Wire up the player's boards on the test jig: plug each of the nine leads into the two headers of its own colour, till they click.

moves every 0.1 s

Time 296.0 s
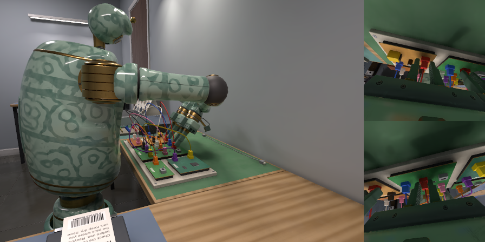C512 R493573468444579473543500410025e525511413 L482573499444579474543500410025e456504551

L500502499500500500500
hold
R501497500 L500496500
R503493502 L503493502
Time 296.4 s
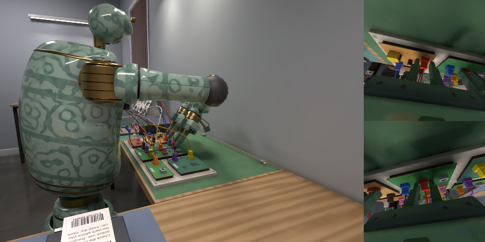C512 R493573468445579473543500410025e525511413 L483572499444578473543500410025e457504551

R507484503 L507485503
R512474504 L512475505
R519467503501501499508 L516468507501499498508
R525466500501503497500 L521465509502497497500
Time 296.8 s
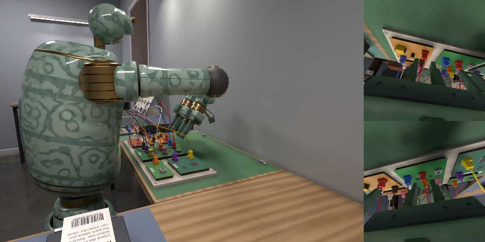C512 R500562470445580475542500409033e526504413 L489561502446580473544500410033e457498549

R531469497502507492500 L524469510504494494500
R536476495504511488500 L526476511506490490500
R539483493505513484500 L528483512508487486500
R540488491505515481500 L529489513510485484500
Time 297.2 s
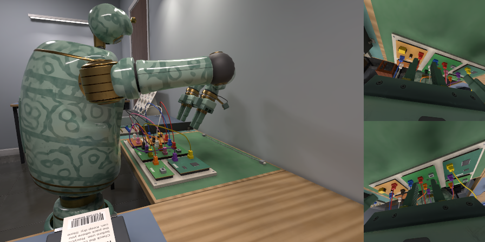C512 R513553468456589486529499404033e528495405 L499553506460588474555501417033e456490550

R541492490504517480500 L529494514512483483500
R542496489503517480500 L530497515513483484500
R542499488501516479500 L530500517514483485500
R542502487500516479500 L530503518516482485500
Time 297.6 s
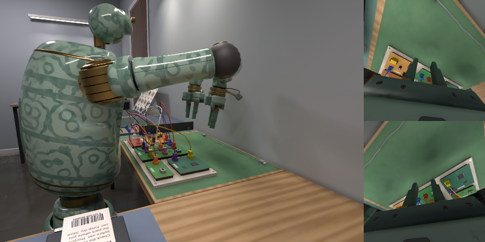C512 R534551463486599499501499400033e529490394 L513551514489599489577501436033e454487551

R542503486499516480500 L528506519517482486500
R541506485498517480500 L526509519518483487500
R540509485497517479500 L524512519518483489500
R539512484495516480500 L521515519518483490500e513498484
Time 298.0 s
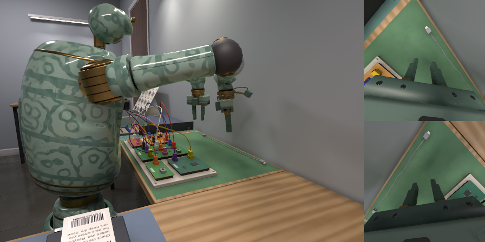C512 R550554458512599497479500402033e528488390 L523555522505599511589501455033e457486547

R537515483493516480500 L517517518519483491500
R535518483492517480500 L514519517520483493500
R532523483491517480500 L511522517520483494500
R529527484490517481500 L509524516520484496500
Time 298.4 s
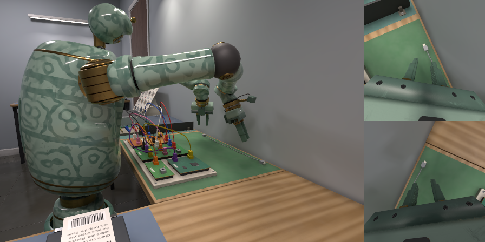C512 R565562451537591481455499411033e529490395 L529563530508591540598500479033e464488538

R524527486490515484500 L506524514519485497500
R517525489492512487500 L503522512516487498500
R511521492494509491500 L501518509512491499500
R505514495496505494500 L499512505507495499500
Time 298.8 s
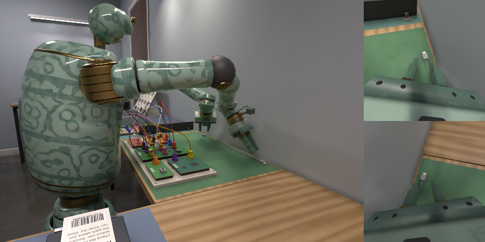C512 R574573446549579462439500421033e528497404 L531573535500579562600500499033e472496527

R502507497497502497500 L499506502504498499500
R500503499 L499502501502499500500
R499501500500500500500
hold
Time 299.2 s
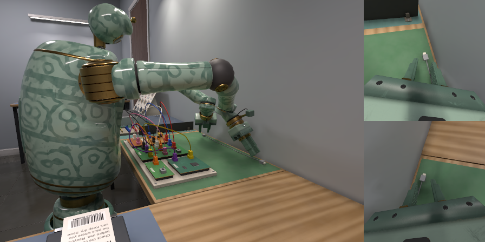C512 R574574446550577460438500422033e528499406 L531574536500577564600500501033e472498525

L499500499
hold
R500500499499500499500 L499501501501500500500
R505504495495500494500 L499505507507499500500
R510509492491500489500 L500509513514499500500
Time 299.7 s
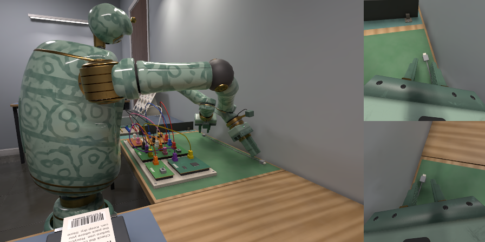C512 R575575445552574458438500422033e527500407 L531575537499574567600500501033e473499524

R512511491490500489500 L501512514515499500500
R510511492492500491500 L500511512512500499500
R506508495496500494500 L499508508507500499500e501515497
R501505496499501498500 L499505505503499500500e498511502
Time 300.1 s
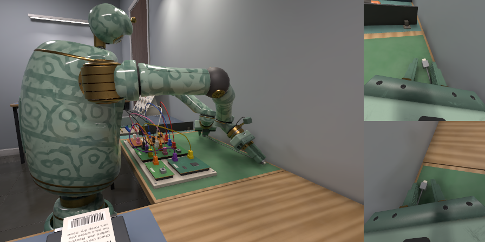C512 R580579442561562451438499422033e526505413 L531580542499562578600500502033e475506519

R495502497500507500500 L496502500500494500500
R490500496500514500500 L492500495500489500500
R488500498500517500500 L491500494500486500500
R489501498500518500500 L492501494500486500500
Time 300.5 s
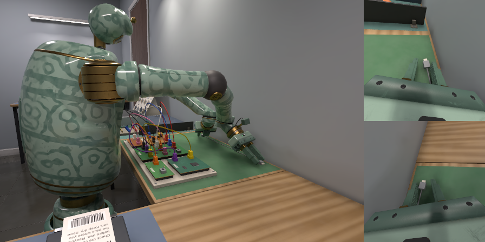C512 R577580441552562441425500433033e524507417 L529581541488561578599500516033e476510516

R493502499500512500500 L495502496500490500500
R497502500500504500467 L498502499500496500467e500510497
hold
R499501500500500500500
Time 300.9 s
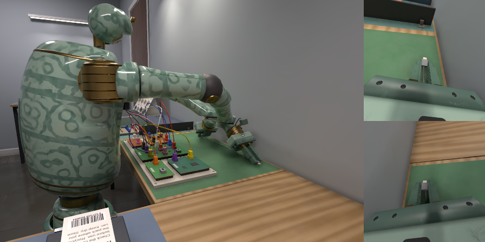C512 R575581440546561436419500442018e523509420 L527581540480561576597500525015e476514513

hold
hold
hold
R500500500500500500513
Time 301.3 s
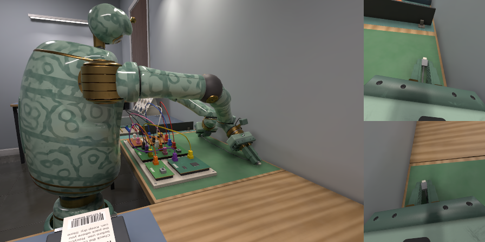C512 R575581440546561435419500442017e523510420 L527581540480561576597500525015e476514513

R499499500
hold
R500498500
R500498500
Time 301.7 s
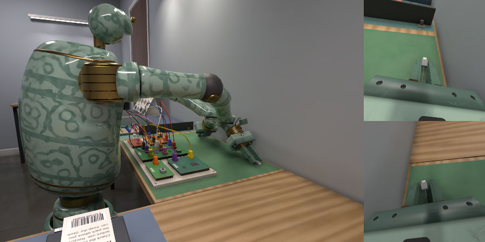C512 R574580440546561435419500442028e523509420 L527581540480561576597501525015e476513513

hold
hold
R500500501500499500497
R499500501500498500500
R499502501501498500500
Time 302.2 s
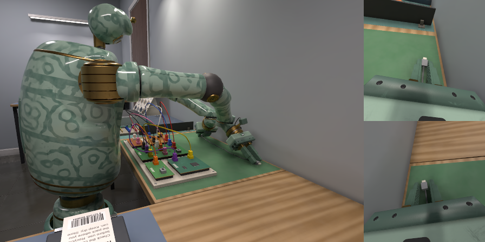C512 R574580441546561436419500441025e523509420 L527581540480561576597501525015e476513513

R500503500
R500503500
hold
R500502500500500500475
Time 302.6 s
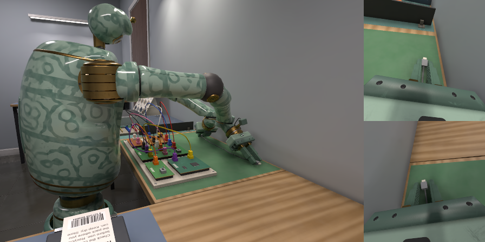C512 R574581441547562437420500440025e523509419 L527581540480561576597500525015e476514513

hold
hold
hold
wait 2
R500495501502498502500 L501495499498503499500
